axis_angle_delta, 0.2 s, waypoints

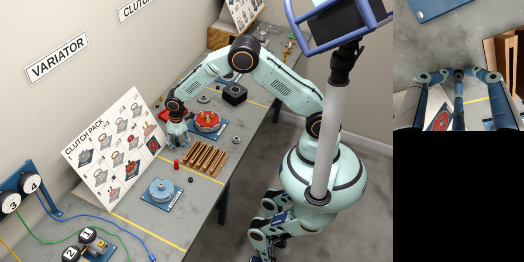R 512 136 15, 0 0 -100, -65 76 0, 25, tips 0 -19 146, 19 11 146, -18 10 147. Base. Camera -38 999 1111, 33 -63 -71, -88 -47 0

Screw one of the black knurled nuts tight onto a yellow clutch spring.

position: 0.0 -0.1 -0.1; rotation: -0.61 0.70 -0.38 0.4; gripper: 1.7; thumb: 0.0 0.4 0.0; index: -0.2 -0.1 0.0; middle: 0.4 -0.3 0.0
base: 0.0 0.0 0.0
